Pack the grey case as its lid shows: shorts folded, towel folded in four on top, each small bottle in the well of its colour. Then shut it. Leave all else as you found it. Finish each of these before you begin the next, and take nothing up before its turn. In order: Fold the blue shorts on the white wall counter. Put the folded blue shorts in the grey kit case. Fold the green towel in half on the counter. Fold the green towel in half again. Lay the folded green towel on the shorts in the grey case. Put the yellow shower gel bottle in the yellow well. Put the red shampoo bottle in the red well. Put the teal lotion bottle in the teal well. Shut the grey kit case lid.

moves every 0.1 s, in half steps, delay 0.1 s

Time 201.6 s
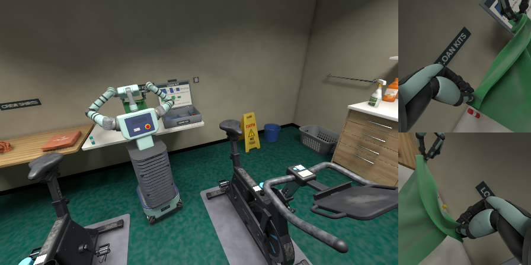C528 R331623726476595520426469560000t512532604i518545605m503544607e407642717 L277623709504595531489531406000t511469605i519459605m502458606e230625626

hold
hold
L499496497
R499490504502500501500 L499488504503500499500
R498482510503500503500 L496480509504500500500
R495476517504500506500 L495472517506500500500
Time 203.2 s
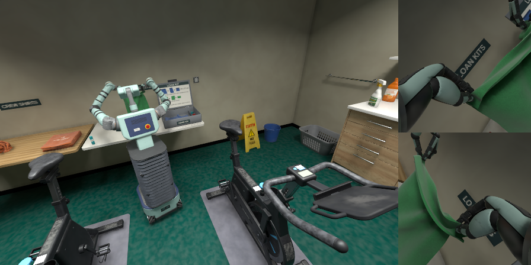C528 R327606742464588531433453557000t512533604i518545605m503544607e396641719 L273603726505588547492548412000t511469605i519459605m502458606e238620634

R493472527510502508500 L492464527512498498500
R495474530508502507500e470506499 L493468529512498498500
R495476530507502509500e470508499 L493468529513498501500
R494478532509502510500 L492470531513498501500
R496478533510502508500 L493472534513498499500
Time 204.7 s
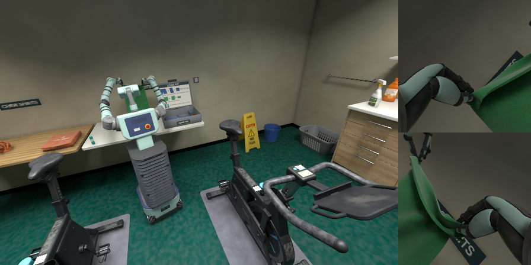C528 R323592768450572548447431549000t511533604i518545605m502544607e384641719 L268583751504573569496569428000t511468605i519459605m502458606e258611646

hold
hold
hold
L499498491
hold
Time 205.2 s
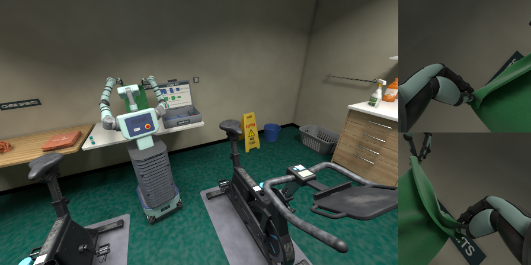C528 R323592768450572548447431549000t511533604i518545605m502544607e384642719 L268583751504572569496569428000t511468605i519459605m502458606e258611646

hold
hold
hold
hold
hold
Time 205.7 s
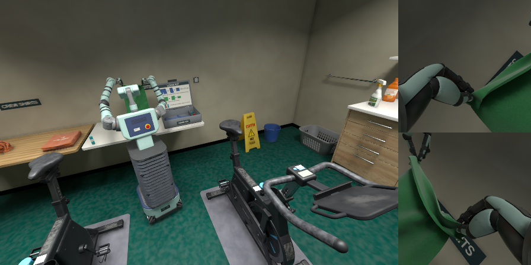C528 R323592768450572548447431549000t511533604i518545605m502544607e384642719 L268583751504572569496569428000t511468605i519459605m502458606e257612645

hold
hold
hold
hold
hold
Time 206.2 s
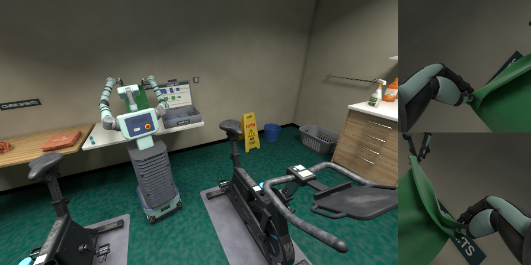C528 R323592768450572548447431549000t511533604i518545605m502544607e384642719 L268583751504572569496569428000t511468605i519459605m502458606e257612645

hold
hold
hold
hold
hold
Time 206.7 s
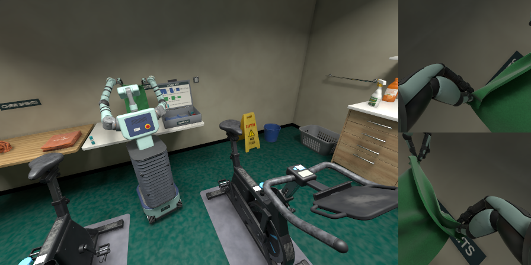C528 R323592768450572548447431549000t511533604i518545605m502544607e384642719 L268583751504572569496569428000t511468605i519459605m502458606e257612645

hold
hold
hold
hold
hold
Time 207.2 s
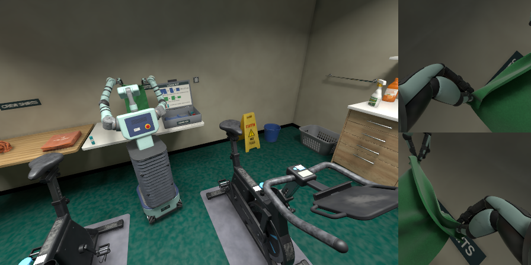C528 R323592768450572548447431549000t511533604i518545605m502544607e384642719 L268583751504572569496569428000t511468605i519459605m502458606e257612645

hold
hold
hold
hold
hold
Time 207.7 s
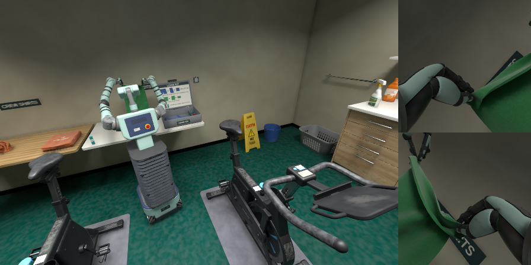C528 R323592768450572548447431549000t511533604i518545605m502544607e384642719 L268583751504572569496569428000t511468605i519459605m502458606e257612645

hold
hold
hold
hold
hold
